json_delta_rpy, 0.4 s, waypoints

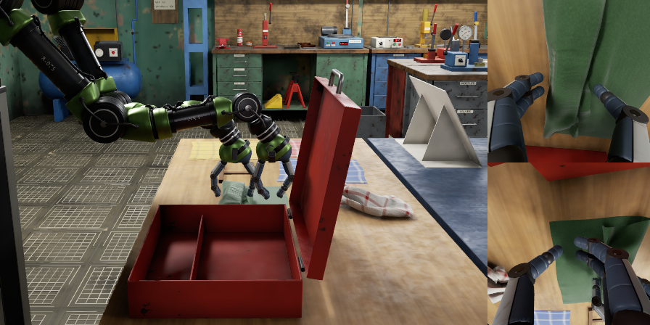R 721 -132 72, 0 0 -100, -100 0 0, 18, tips 0 -18 145, 12 17 147, -12 17 147. L 614 -4 32, -4 0 -100, 100 0 -4, 75, tips 0 47 146, 12 -46 146, -12 -45 146. Base. Camera 671 -1552 545, -2 96 -27, 100 2 0

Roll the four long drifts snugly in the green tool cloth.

{"right": {"position": {"x": 0.1, "y": 0.0, "z": 0.0}, "grip": 0.16, "thumb": {"thumb_x": 0.0, "thumb_y": -2.1, "thumb_z": 0.0}, "index": {"index_x": 0.0, "index_y": 2.2, "index_z": 0.1}, "middle": {"middle_x": 0.0, "middle_y": 2.2, "middle_z": 0.1}}, "left": {"position": {"x": 0.1, "y": 0.5, "z": 3.6}, "rotation": {"roll": 0.1, "pitch": -0.4, "yaw": 0.0}, "grip": 0.58, "thumb": {"thumb_x": 0.0, "thumb_y": -2.0, "thumb_z": 0.0}, "index": {"index_x": 0.0, "index_y": 2.6, "index_z": 0.0}, "middle": {"middle_x": 0.0, "middle_y": 2.4, "middle_z": 0.0}}, "base": {"forward": 0.0, "left": 0.2, "turn_left": 0.0}}
